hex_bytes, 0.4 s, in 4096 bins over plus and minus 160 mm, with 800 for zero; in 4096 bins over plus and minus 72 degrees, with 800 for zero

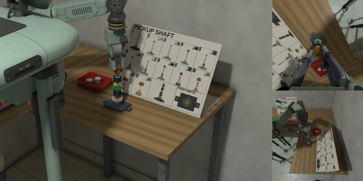R -63 761 1595, 0 100 0, -92 0 -38, 24. Base. Camera 953, 1 48 88, 100 -1 0

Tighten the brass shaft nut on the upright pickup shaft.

8007FC8027FF806D10FFF800800800
